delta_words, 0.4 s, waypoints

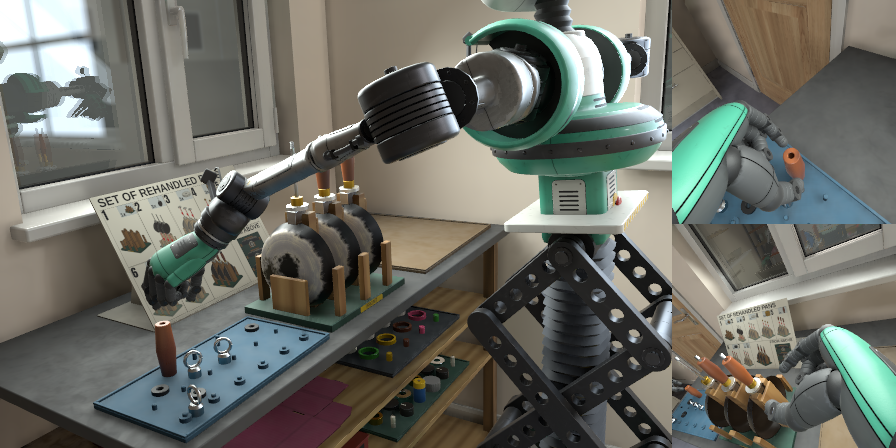R 186 107 1472, -50 47 -72, -82 0 57, 21, tips 14 22 125, 15 72 126, 6 43 74, -10 40 66, -22 39 59. L -287 349 940, -20 91 37, 87 -1 49, 25, tips 15 -19 124, 15 -74 125, 6 -43 74, -10 -41 66, -21 -39 60. Base. Camera 490, -1 25 97, 100 6 0

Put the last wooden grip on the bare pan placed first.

R right 0t500500500i500500500m500500500r500500500l500501500 L left 21 down 47 near 6 tipnear 1 tipleft 1t500500500i500500500m500500500r500500500l500500500 B500500500
